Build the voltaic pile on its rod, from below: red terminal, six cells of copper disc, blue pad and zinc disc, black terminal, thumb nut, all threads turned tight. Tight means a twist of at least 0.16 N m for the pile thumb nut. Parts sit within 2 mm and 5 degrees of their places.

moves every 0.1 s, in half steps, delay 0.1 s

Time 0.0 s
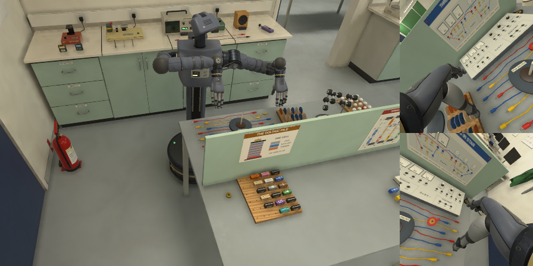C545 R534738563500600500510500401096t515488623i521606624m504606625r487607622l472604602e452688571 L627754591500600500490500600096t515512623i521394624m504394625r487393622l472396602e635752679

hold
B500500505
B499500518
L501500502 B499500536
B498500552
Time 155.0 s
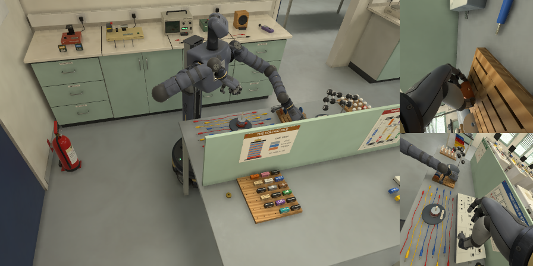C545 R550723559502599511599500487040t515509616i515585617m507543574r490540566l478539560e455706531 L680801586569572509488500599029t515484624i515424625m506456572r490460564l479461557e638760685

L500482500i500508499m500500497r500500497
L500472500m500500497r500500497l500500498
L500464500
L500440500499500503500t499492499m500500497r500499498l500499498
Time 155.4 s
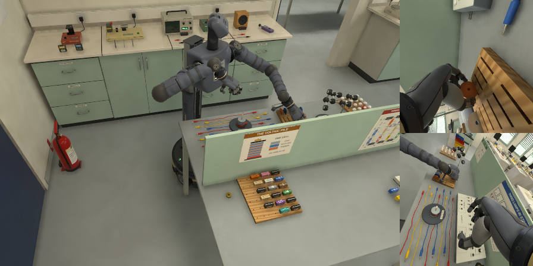C545 R550723559502599511599500487040t515509616i515585617m507543574r490540566l478539560e455706531 L680797586569572509488500599029t516484624i515424625m506456568r490460560l479461554e639759685

L496416500498498505500
L480406497500492516500
L466410496500490528500m500499498r499499499l500499499e517454477
L449422494497492536500
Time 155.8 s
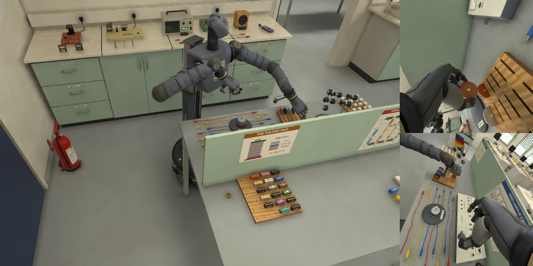C545 R550723560502599511599500487040t515509616i515585617m507543574r490540566l478539560e455706531 L677781585563577511484499599029t515484624i515424625m506456566r490460559l479460553e642753684

L437438494497494539500
L428452495497498540500i501508499r500498499
L425460497497500539500
L421468498495502540500
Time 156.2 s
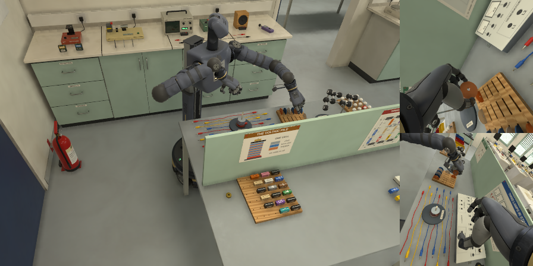C545 R550723559502599511599500487040t515509616i515585617m507543574r490540566l478539560e455706531 L662769584538592510482497598029t515484624i515424625m506455564r490458558l479459552e643747680

L417474496495506540500
L416480494495508540500
L417486496497508539500
L416490497497508539500
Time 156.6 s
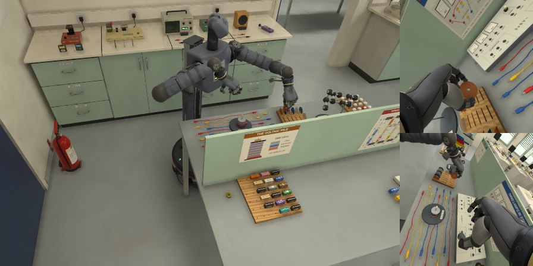C545 R550723559502599511599500487040t515509616i515585617m507543574r490540566l478539560e455706531 L644764583511599505487496599029t515484624i515424625m506455564r490457557l479459552e643747677

L413494496497508539500
L413496496497508539500
L415500495497508539500
L415504495498508538500
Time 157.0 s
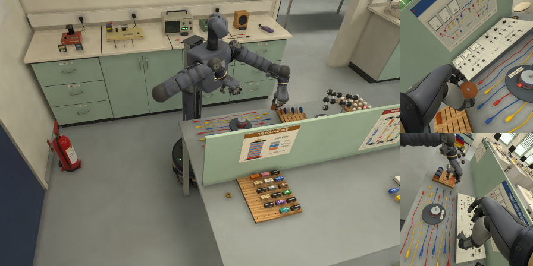C545 R550723559502599511599500487040t515509616i515585617m507543574r490540566l478539560e455706531 L624763583483599503494496600029t515484624i515424625m506455564r490457557l479459552e641751675

L415508495498508538500
L417512496497506540500
L422516496497504540500e479540500
L425520497499502539500
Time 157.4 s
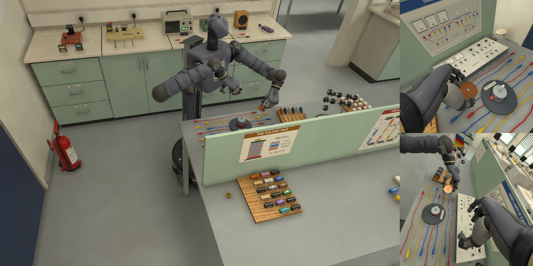C545 R550723559502599511599500487040t515509616i515585617m507543574r490540566l478539560e455706531 L605764581456590503500497600029t514484624i515424625m506455564r490457557l479459552e637759673

L430526498498498538500
L443532497496494537500
L458536498496490534500
L476538502498492522500
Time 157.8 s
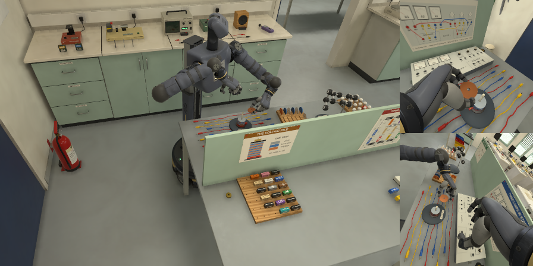C545 R550723559502599511599500487040t515509616i515585617m507543574r490540566l478539560e455706531 L590770581433575500499499600029t514484624i515424625m506455564r490457557l479459552e631770675

L492534502499496510500
L500520500
hold
hold
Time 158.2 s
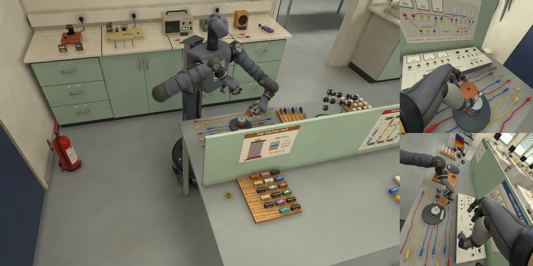C545 R550723559502599511599500487040t515509616i515585617m507543574r490540566l478539560e455706531 L588775581428569497496500600029t514484624i515424625m506455564r490457557l479459552e627776679

hold
hold
hold
Lt502493499
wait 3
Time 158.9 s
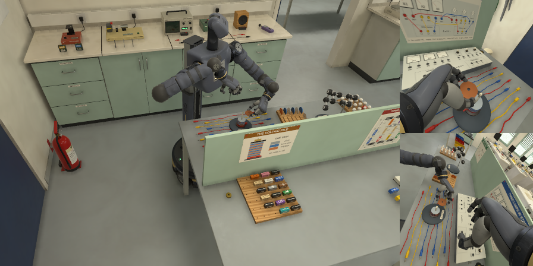C545 R550723559502599511599500487040t515509616i515585617m507543574r490540566l478539560e455706531 L588775581428570497496500600029t515484624i515424625m506455564r490457557l479459552e627776679

hold
L491500505
L481500511
L470498517
